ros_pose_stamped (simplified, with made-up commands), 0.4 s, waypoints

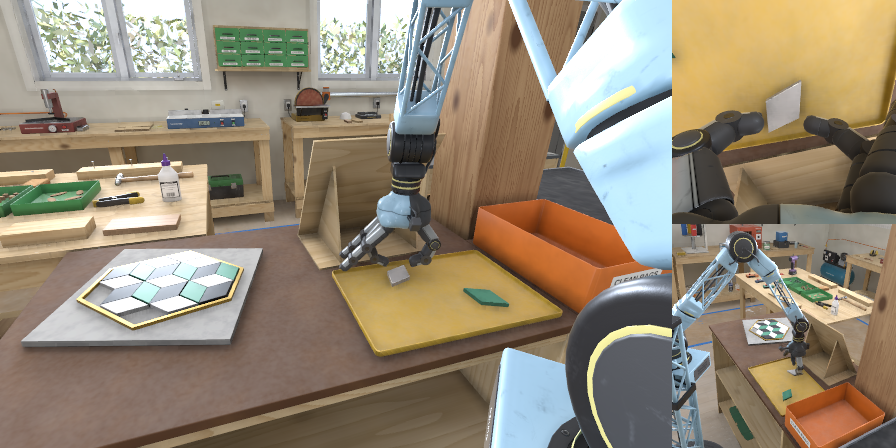R 395 -505 920, 0 0 -100, 88 47 0, 46, tips 0 -35 158, 30 125 157, 0 33 160, -30 123 159. Base. Camera 197 210 1329, 41 -82 -39, -89 -45 1
pose: {position: {x: 0.3950, y: -0.5045, z: 0.9198}, orientation: {x: 0.514, y: 0.858, z: 0.002, w: 0.001}}
gripper: {position: 0.0456}
thumb: {thumb_x: 0.0000, thumb_y: -0.0355, thumb_z: 0.1582}
index: {index_x: 0.0303, index_y: 0.1249, index_z: 0.1568}
middle: {middle_x: 0.0000, middle_y: 0.0334, middle_z: 0.1600}
ring: {ring_x: -0.0303, ring_y: 0.1231, ring_z: 0.1585}
base: {forward: 0.0000, left: 0.0000, turn_left: 0.000}

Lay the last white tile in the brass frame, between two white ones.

pose: {position: {x: 0.3947, y: -0.5044, z: 0.9008}, orientation: {x: 0.488, y: 0.873, z: -0.001, w: 0.001}}
gripper: {position: 0.0457}
thumb: {thumb_x: 0.0000, thumb_y: -0.0358, thumb_z: 0.1583}
index: {index_x: 0.0303, index_y: 0.1254, index_z: 0.1565}
middle: {middle_x: 0.0000, middle_y: 0.0325, middle_z: 0.1600}
ring: {ring_x: -0.0303, ring_y: 0.1250, ring_z: 0.1567}
base: {forward: -0.0001, left: -0.0001, turn_left: 0.000}
